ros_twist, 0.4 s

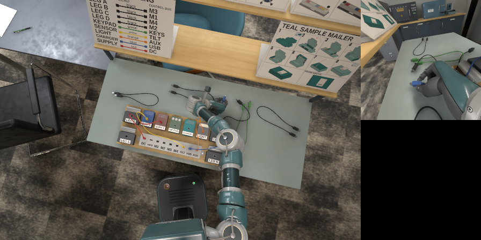R 630 -311 899, 49 -50 -72, -69 -72 3, 0, tips 13 37 125, 18 58 126, 6 44 64, -10 41 57, -22 41 52. Base. Camera 338 -41 2155, 16 -1 -99, -12 -99 -1

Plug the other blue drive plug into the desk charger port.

twist: {linear: {x: -0.013, y: 0.012, z: 0.034}, angular: {x: 0.00, y: 0.02, z: -0.02}}
gripper: {position: 0.000}
thumb: {thumb_x: -0.001, thumb_y: -0.008, thumb_z: 0.005}
index: {index_x: 0.000, index_y: 0.006, index_z: 0.002}
middle: {middle_x: 0.000, middle_y: 0.003, middle_z: -0.001}
ring: {ring_x: -0.001, ring_y: 0.007, ring_z: -0.006}
little: {little_x: 0.000, little_y: 0.000, little_z: 0.000}
cmd_vel: {linear: {x: 0.000, y: 0.000}, angular: {z: 0.000}}
